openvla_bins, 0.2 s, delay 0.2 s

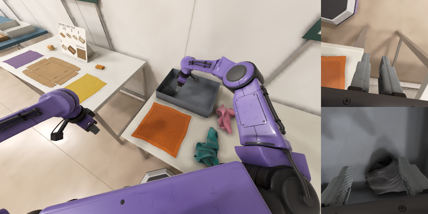R 147 -157 817, -8 45 89, -43 79 -44, 79. L -314 107 511, 0 58 81, -87 -40 28, 19. Base. Head -11 54. Camera 1490, 0 -58 -81

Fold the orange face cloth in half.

125 129 119 119 131 124 215 128 128 128 128 128 128 51 128 128 128 128 128
